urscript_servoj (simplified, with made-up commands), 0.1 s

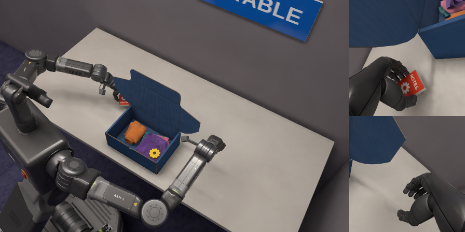R joints 68 68 -55 82 83 -59 -6, 560 -444 977, 6 2 -100, 96 26 7, 40, tips 14 19 124, 21 74 126, 4 74 125, -13 74 122, -27 77 110. L joints 75 45 -86 97 66 -46 16, 528 130 847, 1 0 -100, -75 66 -1, 47, tips 15 -17 124, 21 -79 125, 4 -79 125, -13 -78 122, -28 -76 109. Torso joints 283. Base. Camera -138 -850 2297, 44 40 -81, 71 -70 4
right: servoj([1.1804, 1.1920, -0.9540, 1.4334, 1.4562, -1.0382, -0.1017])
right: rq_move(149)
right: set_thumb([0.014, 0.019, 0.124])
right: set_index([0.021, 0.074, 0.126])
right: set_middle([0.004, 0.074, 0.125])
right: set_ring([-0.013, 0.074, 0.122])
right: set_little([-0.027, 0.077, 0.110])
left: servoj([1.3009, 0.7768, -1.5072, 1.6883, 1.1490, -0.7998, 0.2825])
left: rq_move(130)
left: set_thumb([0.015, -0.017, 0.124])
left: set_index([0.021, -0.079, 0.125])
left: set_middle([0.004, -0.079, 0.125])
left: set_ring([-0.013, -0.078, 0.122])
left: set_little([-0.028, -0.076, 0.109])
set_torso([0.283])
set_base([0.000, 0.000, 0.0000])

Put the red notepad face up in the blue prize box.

right: servoj([1.1803, 1.1924, -0.9540, 1.4344, 1.4556, -1.0382, -0.1009])
right: rq_move(148)
right: set_thumb([0.015, 0.020, 0.124])
right: set_little([-0.027, 0.076, 0.109])
left: servoj([1.3145, 0.8588, -1.4961, 1.7703, 1.1715, -0.8192, 0.2785])
left: rq_move(170)
left: set_thumb([0.015, -0.034, 0.121])
left: set_index([0.020, -0.068, 0.124])
left: set_middle([0.004, -0.075, 0.124])
left: set_ring([-0.012, -0.076, 0.121])
